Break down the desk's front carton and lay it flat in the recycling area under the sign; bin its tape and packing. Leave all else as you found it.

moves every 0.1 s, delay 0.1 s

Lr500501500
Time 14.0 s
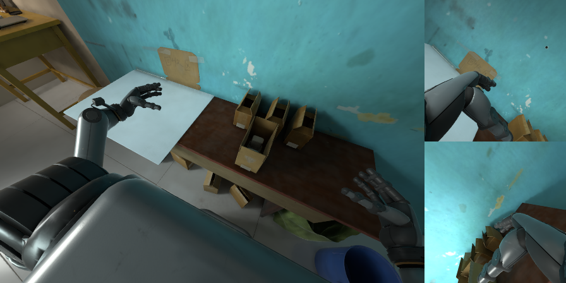C555 R600591283452509587587518546096t517487622i529606624m506607625r482607621e552597158 L450590367597514520519506402096t517513622i529394624m506393625r482393621e418611248

R499499502500499499500t500506502i499494501m500494500r501494500 L502498502502500501500t500495502i499506501m500506500r501506500
R498498504499498498500t500511502i499489501m500488500r501488500 L506496504504500504500t500489502i499511501m500512500r501512500
R497496508498495495500t500512501i499489501m500488500r501488500 L513492508507500508500i499511501m500512500r501512500
R496493512498492492500t500512500i499488500m500488500r501489500 L519488512512500511500t500489500i499512500m500512500r501512500
R494491517497490490500t500510500i499489500m500488500r501489500 L526484517517499516500t500490500i499512500m500512500r501512500
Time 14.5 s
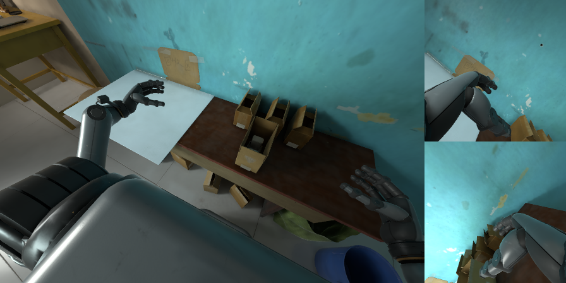C555 R598589286448513584585514550080t517499624i528594625m506595625r483595621e556597158 L454588370596520521518516403081t517502624i528406625m506405625r483405621e418611250

R492490520495489488500t500502500i500498500m500498500r501494500 L533481521521499520500t500490500i499511500m500512500r501512500
R490490522494488488500t500514500i499492500m500495500r500495500 L538480521525500523500t500488500i499511500m500512500r501512500
R489492523493488488500t500501500i500499500m500499500 L540482520528500526500t500489500i499512500m500512500r501512500
R487494524492488487500t500511500i499493500m500495500 L541485517529500527500t500491500i500505500m500505500r500505500
R485497524491489487500t500498500i500501500m500498500 L541489514530501527500t500492500i500505500m500505500r500505500
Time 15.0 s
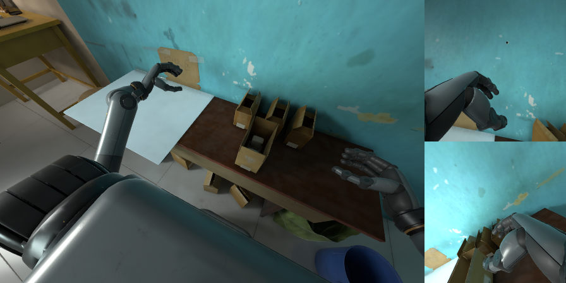C555 R592585297436534569574502567059t517510624i527584625m506587625r484586621e581596164 L472579381581546536501561421046t517486624i526424625m506423625r485424621e418612265

R483499524491490487500 L540492510532502528500t500498500i500503500m500502500
R482499524490491487500 L539494507533502528500t501489498i499510498m500506499
R481500523490493486500 L536496504533503527500t500498500i500501500m500502500
R481501523490494485500 L534498502533505527500t500491498i500504499m500503499
R479502524490494485500 L530499501533506527500t499503501i500496501m500499501
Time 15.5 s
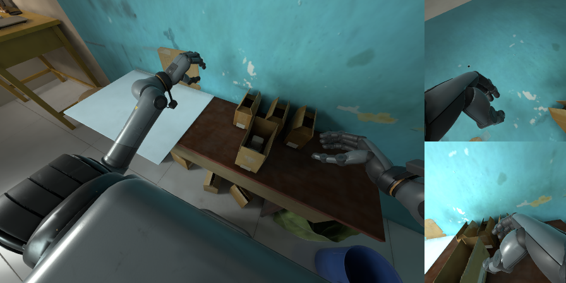C555 R582586310438561550562498579059t517509624i527585625m506585625r484585621e608588181 L492576387557551565457585470032t518477623i526430624m506428624r485427621e416609278

R478502524491495484500 L527499500532507526500m500499500
R478502523492496483500e523487555 L524500498532509525500
R477501523493497483500e516492560 L522501496532510525500t500502500
R476501523493497483500e510494563 L519502496531510525500
R475502523494498482500 L517502496531511525500
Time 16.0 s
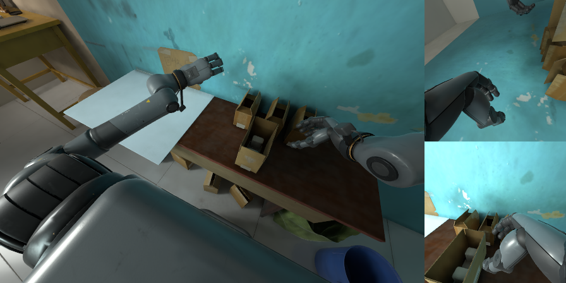C555 R571588322458584534554494584059t517509624i527585625m506585625r484585621e623580210 L506576386547530583421555525036t517479624i526427625m506427624r485427621e400588292

R475502523495498482500 L514502495530512525500
R475503522495499482500 L512502494529512525500
R475503521496499481500 L509502495528512524500
R474503521497499481500 L506502496526513522500
R476504519497500483500 L504502496524513521500
